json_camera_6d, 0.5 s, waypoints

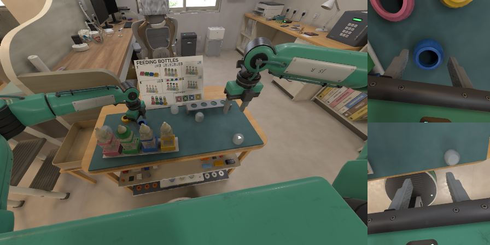R 205 -54 500, 0 64 77, 99 -12 11, 61. L -244 -2 703, 0 64 76, 24 -74 63, 71. Base. Camera 1286, 0 -64 -76
{"right": {"position": [0.205, -0.054, 0.500], "rotation": [-0.163, -0.761, 0.628, 0.987, -0.124, 0.106], "gripper": 0.061}, "left": {"position": [-0.244, -0.002, 0.703], "rotation": [-0.971, -0.185, 0.152, 0.239, -0.742, 0.627], "gripper": 0.071}, "base": [0.000, 0.000, 0.000]}

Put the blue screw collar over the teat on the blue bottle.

{"right": {"position": [0.205, -0.054, 0.501], "rotation": [-0.163, -0.761, 0.629, 0.987, -0.124, 0.105], "gripper": 0.061}, "left": {"position": [-0.244, 0.009, 0.716], "rotation": [-0.971, -0.180, 0.157, 0.239, -0.747, 0.621], "gripper": 0.050}, "base": [0.000, 0.000, 0.000]}
